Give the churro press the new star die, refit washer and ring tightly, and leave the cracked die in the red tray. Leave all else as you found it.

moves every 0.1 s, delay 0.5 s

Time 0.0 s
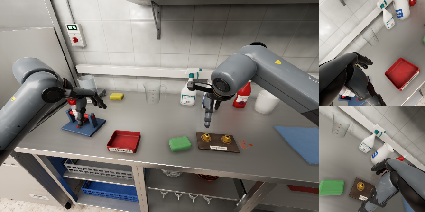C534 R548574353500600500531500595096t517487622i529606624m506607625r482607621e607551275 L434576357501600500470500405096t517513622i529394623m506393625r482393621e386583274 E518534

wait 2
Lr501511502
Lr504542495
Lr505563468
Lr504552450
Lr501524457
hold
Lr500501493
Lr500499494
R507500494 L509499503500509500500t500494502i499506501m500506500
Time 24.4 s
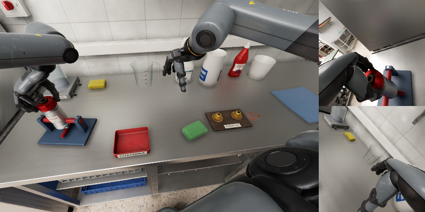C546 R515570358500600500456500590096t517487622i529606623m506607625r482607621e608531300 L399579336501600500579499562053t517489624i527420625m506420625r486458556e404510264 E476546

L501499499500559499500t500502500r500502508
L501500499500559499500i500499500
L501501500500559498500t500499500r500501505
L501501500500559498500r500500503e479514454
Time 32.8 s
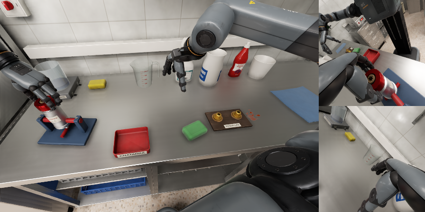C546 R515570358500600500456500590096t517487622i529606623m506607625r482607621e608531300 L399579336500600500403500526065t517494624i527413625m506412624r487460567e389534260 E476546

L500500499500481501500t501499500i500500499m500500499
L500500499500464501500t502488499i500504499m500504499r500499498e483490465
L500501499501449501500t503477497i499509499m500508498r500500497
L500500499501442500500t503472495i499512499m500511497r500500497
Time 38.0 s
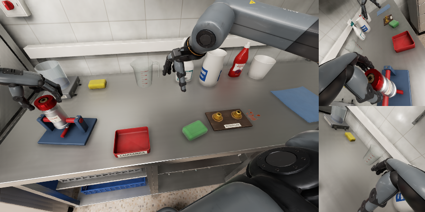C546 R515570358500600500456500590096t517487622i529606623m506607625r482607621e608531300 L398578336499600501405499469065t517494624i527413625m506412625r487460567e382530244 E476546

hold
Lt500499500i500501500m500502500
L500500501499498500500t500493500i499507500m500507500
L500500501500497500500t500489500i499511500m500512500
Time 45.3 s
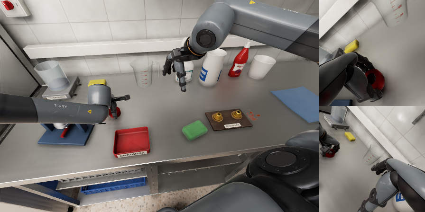C546 R515570358500600500456500590096t517487622i529606623m506607625r482607621e607531300 L443621363500600500539500408055t517490624i527418625m506419625r486457556e407526276 E476546

L500444500r500501505e502467485
L500438499t500499500r500501505e501467482
L498436498r500501504e500471480
L490438494r500501503e496474476
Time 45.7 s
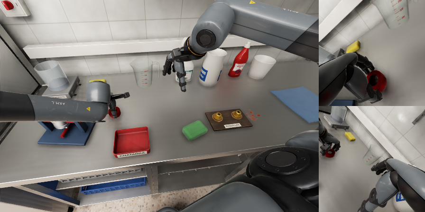C546 R515570358500600500456500590096t517487622i529606623m506607625r482607621e608531300 L442614363500600500539500408064t517494624i527413625m506414625r487458558e406523274 E476546

L479443488e490478471
L466456480e481485464
L455471472e475493458
L448483468499500500500e472500455
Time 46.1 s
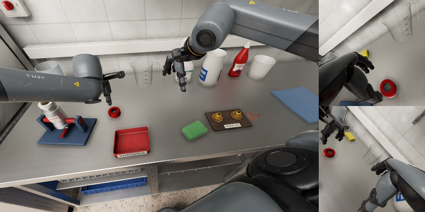C546 R515570358500600500456500590096t517487622i529606623m506607625r482607621e607531300 L442588363500600501539501408065t517494624i527413625m506413625r487459565e406509266 E476546

L446492467e473506454
L447499468e476510456
L451502470e480512459
L462502476e486511468
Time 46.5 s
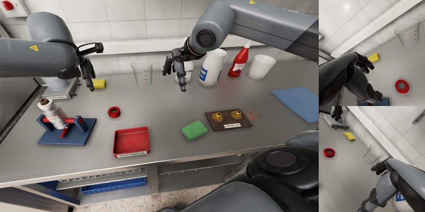C546 R515570358500600500456500590096t517487622i529606623m506607625r482607621e607531300 L429568355500600501539501408065t517494624i527413625m506413625r487460566e398502250 E476546

L473502483e492508478
L487502492
hold
L500500500
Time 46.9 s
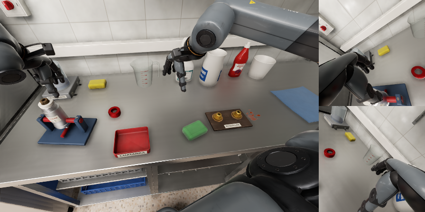C546 R515570358500600500456500590096t517487622i529606623m506607625r482607621e608531300 L404567339500600500539500408065t517494624i527413625m506413625r487460566e388506231 E476546

hold
L500501500t500497500i500503500m500503500
L499507500t500495500i500505500m500505500
L499513501i500505500m500505500
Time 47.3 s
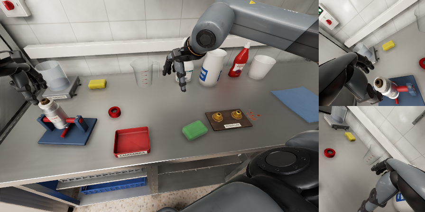C546 R515570358500600500456500590096t517487622i529606623m506607625r482607621e608531300 L399568336500600500539500408065t517494624i527413625m506413625r487460566e386508225 E476546

L499517501t500495500i500505500m500505500
L499517501t500496500i500505500m500506500
L499514500t500496500i500505500m500506500
L500511499t500496500i500505500m500506499
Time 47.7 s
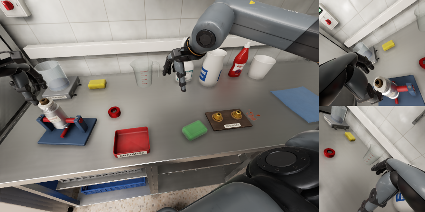C546 R515570358500600500456500590096t517487622i529606623m506607625r482607621e608531300 L399569336500600500539500408060t517492624i527415625m506415625r487460566e386509225 E476546

L500508499t500496500i500505500m500506500
L500506500t500496500i500505500m500505500
Lt500496500i500505500m500505500
Lt500501500i500502500m500501500
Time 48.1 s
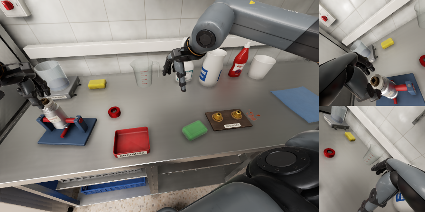C546 R515570358500600500456500590096t517487622i529606623m506607625r482607621e608531300 L398576336500600500539500408048t517486624i526422625m506422625r487460566e385510226 E476546

Lt501495499m500502499
Lt501490498i500503499m500504498r500500498
Lt501485498i500505499m500506498r500500497
Lt501487498i500506499
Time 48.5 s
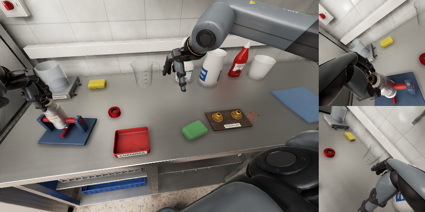C546 R515570358500600500456500590096t517487622i529606623m506607625r482607621e608531300 L398578336500600500539500408039t517484624i526427625m506428625r487460566e385511227 E476546

R498500500t500502501i500498501m500497500r500497500 L500498500t501487498i499507499m500507498r500500497
R485499497500498500500t500508502i499492501m500492500r501492500 L500489500r500500497
R470498494500495500500t500511501i499489501m500488500r501488500 L499478499500501500500
R455497492500493500500t500511501i499488500m500488500r501488500 L491470494500502500500r500500497
R446496491500491500500t500512500i499489500m500488500r501488500 L479469487500503500500e500498478
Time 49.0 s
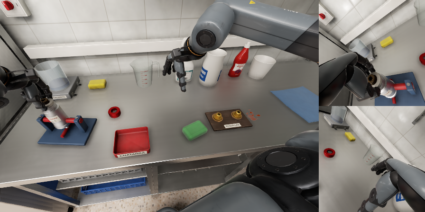C546 R515570358500600500456500590096t517487622i529606623m506607625r482607621e608531300 L398578336500600500539500408037t517482623i526427625m506428624r487460564e385511227 E476546

R440496489501490500500t500512500i499488500m500488500r501488500 L465479477500503500500e497505469
R439495488501490500500t500512500i499489500m500488500r501489500 L456493469500504499500r500499498e494514463
R439495487500491500500t500504500i500498500m500499500r501494500 L452502465499504499500
R439496488500491501500t500515499i499492500m500496500r500497500 L451503466499503500500
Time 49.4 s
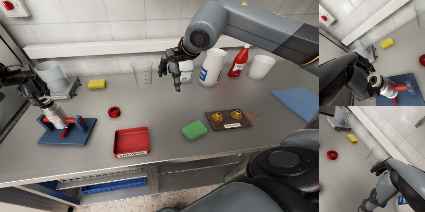C546 R506569356500600500451500587083t517497624i528596625m506597625r483597621e600542313 L398572335500600500538500408037t517482623i526427625m506429624r487460561e384510223 E476546

R440497489501490501500t500502500i500498500 L453503468500503500500r500499499
R441496490501490501500t500507499i500494499m500495499r500499500 L456504470500503500500
R441496489500491501500t500496500i500501500m500498500 L463504474
R441496489500491501500i500502500 L472502480499502500500
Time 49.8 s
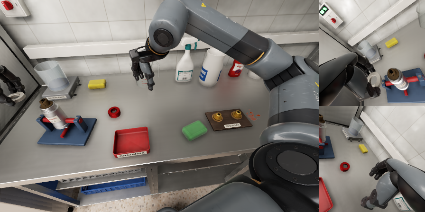C546 R481568351501600500439500579055t517510624i527582625m506583625r484582621e577548330 L382565325500600500533500406037t517482623i526427625m506429624r487459558e383515208 E476546

R440497490500490501500e446498499 L485501489
R441497490500490501500e446498495 L495500497
R441498490500491502500
R441498490500491502500
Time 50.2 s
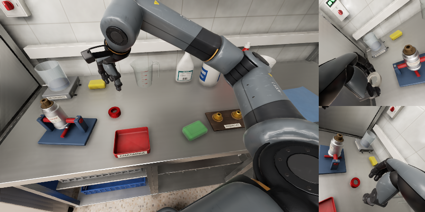C546 R454566346501600500429501570045t517517623i526577624m506580624r484581621e552547336 L362567310500600500529500404037t517482623i526427625m506429624r487458557e383522197 E476546

R444499491500491502500
R448499491500492502500
R458500494501494502500
R471500497501495502500
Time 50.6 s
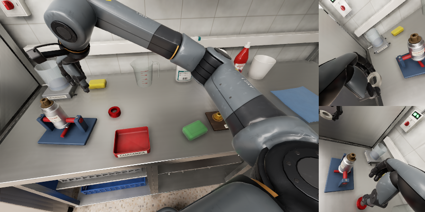C546 R424565340501600499418501558049t517514623i527580625m506580625r484580621e528545334 L356567306500600500528500404037t517482623i526427625m506429624r487458557e383523195 E476546

R486499500
hold
hold
R501500501
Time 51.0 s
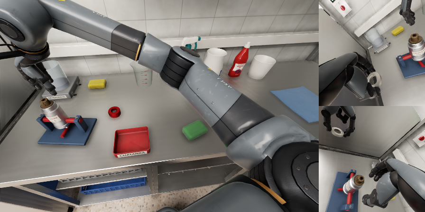C546 R404565336502600500412502548050t517514623i527580625m506580625r484580621e509541326 L356567306500600499528499404037t517482623i526427625m506429624r487458557e384523195 E476546

hold
hold
R500500501
hold
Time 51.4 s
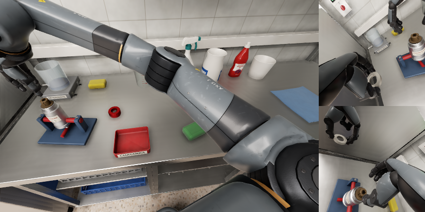C546 R398565336500600500411500545050t517514623i527580625m506580625r484580621e506541323 L356567306500600499528499404037t517482623i526427625m506429624r487458557e383523195 E476546

hold
hold
R502509500t500503500i500497500m500497500r500497500
R504517501t500505500i500495500m500495500r500495500
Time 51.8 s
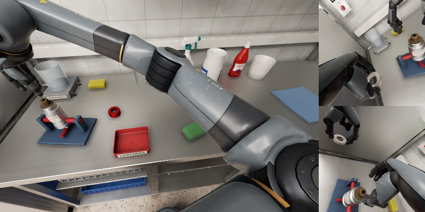C546 R398565336500600500411500545050t517514623i527580625m506580625r484580621e506541324 L356567306500600499528499404037t517482623i526427625m506429624r487458557e384523195 E476546

R504520501t500505500m500495500r500495500
R503520501t500504500i500495500m500495500r500495500e504515503
R502518500t500504500i500495500m500495500r500495500
R501514499i500495500m500495500r500495500
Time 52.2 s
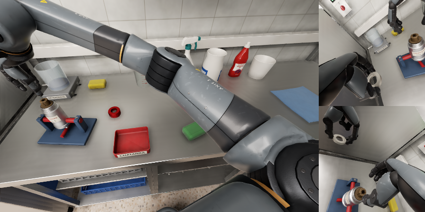C546 R399566336500600500411500545049t517514623i527580625m506579625r484580621e506542324 L356567306500600499528499404037t517482623i526427625m506429624r487458557e384523195 E476546

R500510499t500504500i500495500m500495500r500495500
R500506500t500504500i500495500m500495500r500495500
R500503500t500504500i500495500m500495500r500495500
Rt500504500i500495500m500495500r500494500
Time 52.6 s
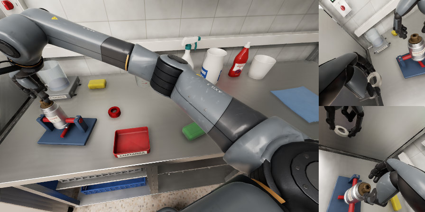C546 R400575336500600500411500545037t517520624i526573625m506572625r485573621e508547325 L356567306500600499528499404037t517482623i526427625m506429624r487458557e383523195 E476546

Rt500504500i500495500m500495500r500494500
Rt500504500i500495500m500495500r501494500
Rt500504500i500499500m500495500r501494500
R501500500t500501500i500499500m500499500r500495500
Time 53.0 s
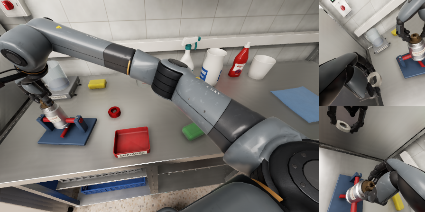C546 R400578336500600500411500545026t517524624i525567625m506566625r486567621e509549326 L356567306500600499528499404037t517482623i526427625m506429624r487458557e383523195 E476546

Rt500506499i500496499m500499499
Rt501511497i499492498m500497498
Lt500487498m500507499r500499499
Rt501511497i499491497m500495498r500498500
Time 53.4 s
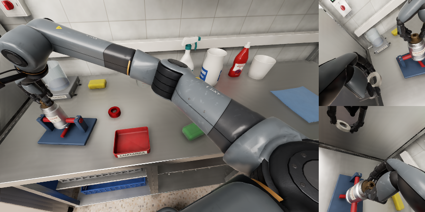C546 R400578336500600500411500545018t517527624i525563625m506561625r486560621e509549326 L356567306500600499528499404037t517482623i526427625m506429624r487458557e384523195 E476546

Rt501511497
hold
Rt501512497
hold
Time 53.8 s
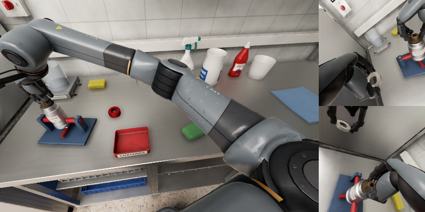C546 R400578336500600500411500545017t517529623i525563625m506561625r487557621e509549326 L356567306500600499528499404037t516482623i526427625m506429625r486457556e384523195 E476546

hold
Rt501513496i499491497
Rm500495498
hold
R501499500t501513496i499490497
Rt502514496
hold
Rm500494498
R501498500t502515496i499489497
R501488500
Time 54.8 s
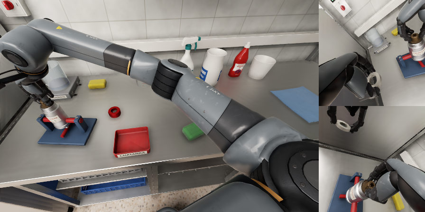C546 R400578336500600500411500545016t517529623i525563625m506561625r487555621e509549326 L356567306500600499528499404037t516482623i526427625m506429625r486457556e384523195 E476546

R504476499499501499500
R517471496498503498500
R531474493498506496500
R546484491498507495500 Lt502487498
R556496489498506496500
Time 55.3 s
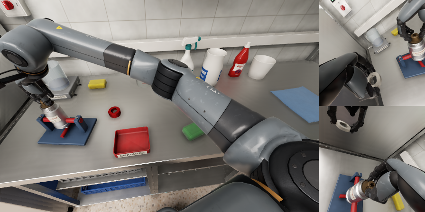C546 R400576336500600500411500545016t517529623i525563625m506561625r487555621e509548326 L356567306500600499528499404037t516482623i526427625m506429625r486457556e384523195 E476546

R561506489497506496500e544511517
R560512489496506495500e544514513
R557519489496506495500e544515509
R555524488497506495500
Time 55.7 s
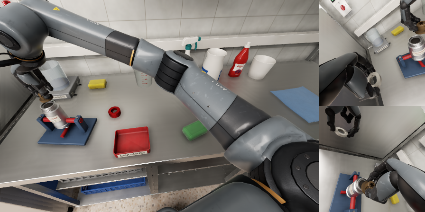C546 R412566334504600497414505552016t517529623i525562625m506561625r487555621e516543330 L356567306500600500528499404037t516482623i526427625m506429625r486457556e384523195 E476546

R554528488497506495500
R553531489497506495500
R550535490496506495500
R545540491496507495500
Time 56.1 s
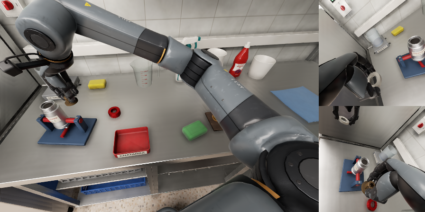C546 R438571329509599493420511559016t517529623i525562625m506560625r487555621e536549336 L356567306500600499528499404037t517482623i526427625m506429625r486457556e383523195 E476546

R535545493496507496500
R525547495496506496500e523522491
R514540497497504497500e513520493
R505530498e507512496 L500500500
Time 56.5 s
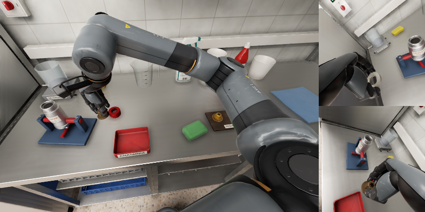C546 R460584324514598488426518565016t517529623i525562625m506561625r487555621e556555336 L356567306500600499528499404037t517482623i526427625m506429625r486457556e383523195 E476546

R501516499
hold
hold
R500500500
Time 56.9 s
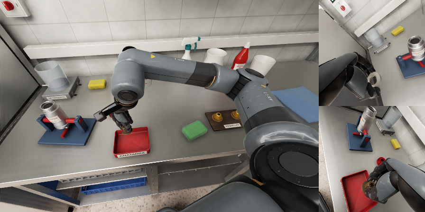C546 R472603322517597481433525570016t517529623i525562625m506561625r487555621e567563332 L356567306500600499528499404037t517482623i526427625m506429625r486457556e383523195 E476546

R500502500
R499509498
R497517497
R497520496
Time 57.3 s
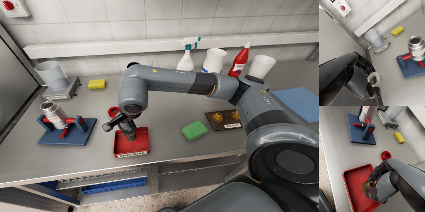C546 R472608322518597481434526570016t517529623i525562625m506561625r487555621e568565332 L356567306500600499528499404037t517482623i526427625m506429625r486457556e383523195 E476546

R498518496
R498510498
hold
hold
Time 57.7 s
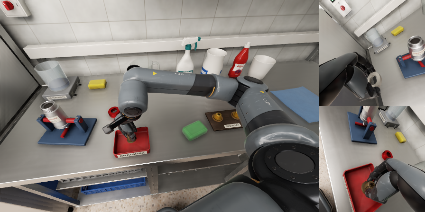C546 R472613321518597481434526570016t517529623i525562625m506561625r487555621e567566331 L356567306500600499528499404037t517482623i526427625m506429625r486457556e383523195 E476546

hold
R501500500
R501502500
R500504500
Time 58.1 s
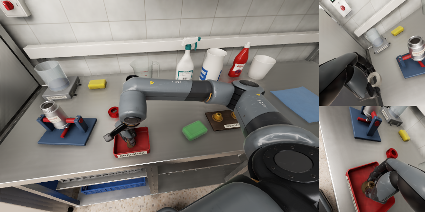C546 R471617320518597481434526570016t517529623i525562625m506561625r487555621e567568331 L356567306500600499528499404037t517482623i526427625m506429625r486457556e383523195 E476546

R500505500
R500504500
R500504500
R500499500
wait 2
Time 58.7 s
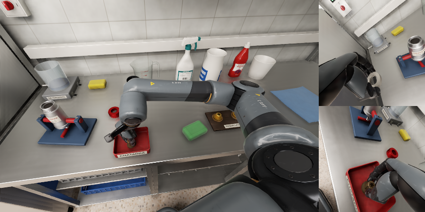C546 R471619320518597481434526570016t517529623i525562625m506561625r487555621e567569331 L356567306500600499528499404037t517482623i526427625m506429625r486457556e383523195 E476546

R500500500
hold
hold
R500500500500501500500t501510498i500494498m500497499
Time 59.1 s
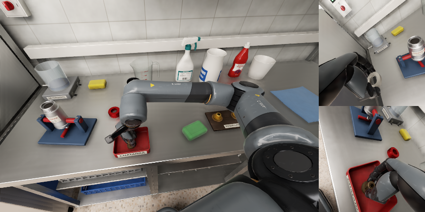C546 R471618320518597481434526570016t517529624i525562625m506560625r487555621e567569331 L356567306500600499528499404037t517482623i526427625m506429625r486457556e383523195 E476546

R500499500t500502500i500499500m500499500
Rt500499500i500501500m500501500r500501500
R500496500t500499500i500502500m500502500r500502500
R500485500500499500500t500498500i500502500m500502500r500503500
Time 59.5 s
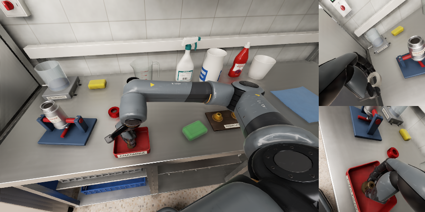C546 R471619320518597481434526570016t517529624i525562625m506560625r487555621e567569331 L356567306500600499528499404037t517482623i526427625m506429625r486457556e383523195 E476546

R501472500500500500500t500498500i500502500m500503500r500503500
R505460502501504501500t500494500i501508500m500509500r499511500
R511454505502508501500t500489500i501512500m500514500r499515500
R527465515502510501500t500488500i501514500m500514500r498519500
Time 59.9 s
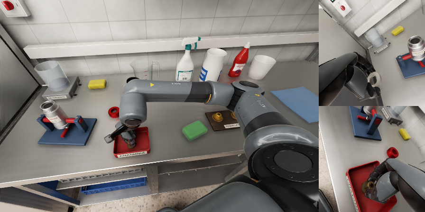C546 R471618320518597481434526571019t517527624i525563625m506561625r487555621e567569331 L356567306500600499528499404037t517482623i526427625m506429625r486457556e383523195 E476546

R543481525502511502500t500493500m500510500
R552494531502510502500r499508500
R555499532502510501500e558481466
R553500531502510501500
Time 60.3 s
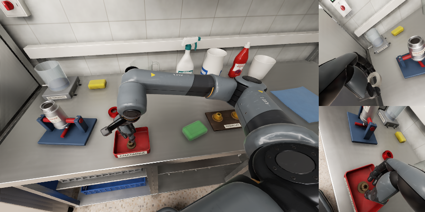C546 R472605321516597482437524573029t516523624i525569625m506568625r486563621e568561332 L356567306500600499528499404037t517482623i526427625m506429625r486457556e384523195 E476546

R552500530502510501500
R553500528503510501500 Lm500507497
R555501527503511501500
R557501522503511500500
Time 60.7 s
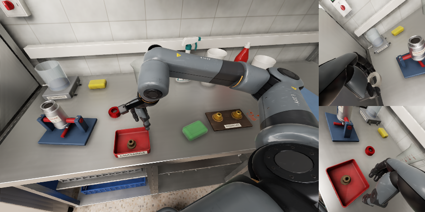C546 R494597334509598483450519584050t516514624i527580625m506580625r485579621e591553322 L356567306500600499528499404037t517482623i526427625m506429625r486457556e383523195 E476546

R559500518503511500500e500432445
R559500512503511501500
R560499509503511501500
R562499507503511501500
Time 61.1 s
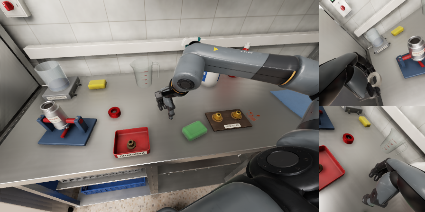C546 R514597345505599486461515591050t516514624i527580625m506580625r484580621e608535301 L356568306500600499528499404037t517482623i526427625m506429625r486457556e383523195 E476546

R562499506503511501500e495484463
R562500505503511500500e503499468
R561501505503510500500e507506472
R561501505503509500500e507509476
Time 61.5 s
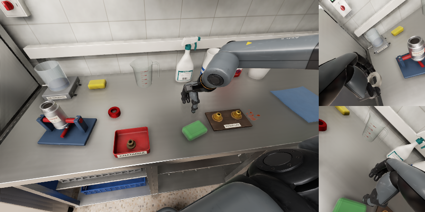C546 R540597352502599490476511597050t516514624i527580625m506580625r484580621e605508279 L356567306500600499528499404037t517482623i526427625m506429624r486457556e383523195 E476546

R561502505503509500500e507511480
R556507505503510499500e505509489
R548513505502511499500
R529519504502508500500
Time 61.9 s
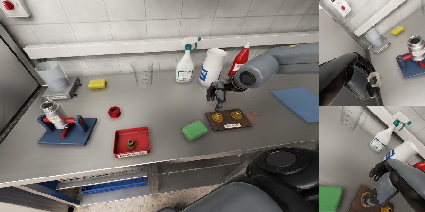C546 R567597355500600494492506600050t516514624i527580625m506580625r484580621e605505264 L356567306500600499528499404037t517482623i526427625m506429624r486457556e383523195 E476546

R511521501
R502514500
hold
R500500500500500499500
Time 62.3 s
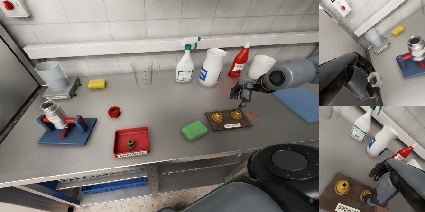C546 R592599358500600499507501600050t516514624i527580625m506580625r484580621e608509259 L356567306500600500528499404037t517482623i526427625m506429624r486457556e383523196 E476546

hold
hold
R500507501t500505500i500497500m500496500r500497500
R500515501t500507500i500495500m500494500r500495500
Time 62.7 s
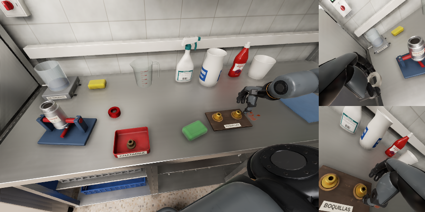C546 R597606358499600500512500599050t516514624i527580625m506580625r484580621e609510261 L356567306500600499528499404037t517482623i526427625m506429624r486457556e383523195 E476546

R500519501i500495500r500495500
R500519501t500505500i499494500m500494500r500494500
R500516501t500505500i499493500m500494500r501494500
R500512500i499493500m500494500r501494500
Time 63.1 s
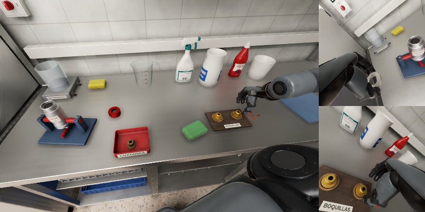C546 R597607359500600500512500599049t516515624i527580625m506579625r485579621e608509263 L356567306500600499528499404037t517482623i526427625m506429624r486457556e383523195 E476546

R500508500t500505499i499493499m500494499r501494500
R501505500t500505499i499493499m500494499r501494500
R500503500t500505500i499494500m500494500r501494500
Rt500501500i500495500m500495500r501494500
